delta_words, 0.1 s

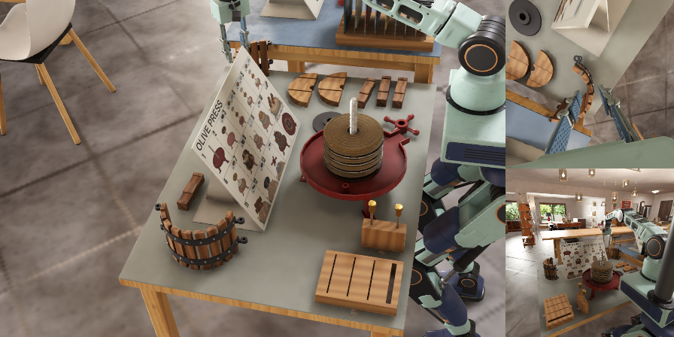R -149 1091 1627, 0 100 1, -87 1 -49, 40. Base. Camera 1274, -6 69 72, 100 9 0

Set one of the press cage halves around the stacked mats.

R right 0 tipaway 0 B500500500
